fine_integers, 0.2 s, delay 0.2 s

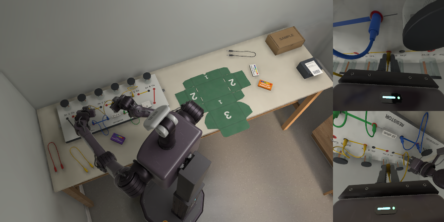R 559 -106 1045, 64 0 -77, 0 100 0, 11. L 721 -5 916, 46 -45 -76, 70 71 0, 11. Base. Camera -229 355 2612, 28 -35 -89, -78 -62 0
55872,-10574,104479,-5,24436,18,1088,72051,-467,91594,9381,22822,-3426,1090,0,0,0

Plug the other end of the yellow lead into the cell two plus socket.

55925,-10563,104438,-5,24448,22,0,71929,-399,89824,9393,22924,-3380,0,-2,1,-1
